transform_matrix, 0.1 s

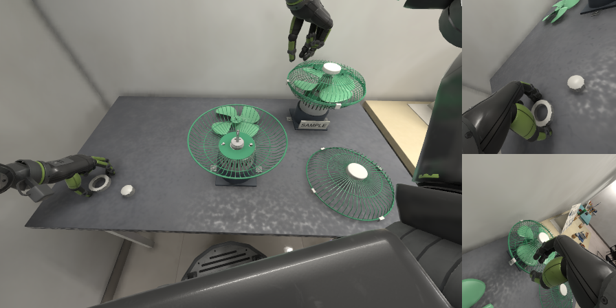R 544 -315 272, 1 -1 -100, 17 -99 1, 22, tips 15 28 125, 24 65 126, 6 65 126, -10 41 66, -21 39 59. L 418 330 15, 0 0 -100, -83 56 0, 65, tips 15 -7 124, 24 -87 126, 6 -87 125, -10 -40 66, -22 -39 59. Base. Camera 94 -15 480, 58 -13 -80, -22 -98 0
right matrix: 0.986 0.167 0.005 0.544 0.168 -0.986 -0.007 -0.315 0.004 0.007 -1.000 0.272; gripper: 0.022; thumb: 0.015 0.028 0.125; index: 0.024 0.065 0.126; middle: 0.006 0.065 0.126; ring: -0.010 0.041 0.066; little: -0.021 0.039 0.059
left matrix: -0.563 -0.826 -0.001 0.418 -0.826 0.563 0.004 0.330 -0.003 0.003 -1.000 0.015; gripper: 0.065; thumb: 0.015 -0.007 0.124; index: 0.024 -0.087 0.126; middle: 0.006 -0.087 0.125; ring: -0.010 -0.040 0.066; little: -0.022 -0.039 0.059
base: 0.000 0.000 0.000

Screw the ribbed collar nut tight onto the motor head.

right matrix: 0.986 0.167 0.005 0.545 0.167 -0.986 -0.007 -0.315 0.004 0.007 -1.000 0.272
left matrix: -0.563 -0.827 -0.002 0.418 -0.827 0.563 0.004 0.330 -0.003 0.004 -1.000 0.014; gripper: 0.059; thumb: 0.015 -0.013 0.124; index: 0.024 -0.083 0.126; middle: 0.006 -0.082 0.125; ring: -0.010 -0.040 0.067; little: -0.021 -0.039 0.060
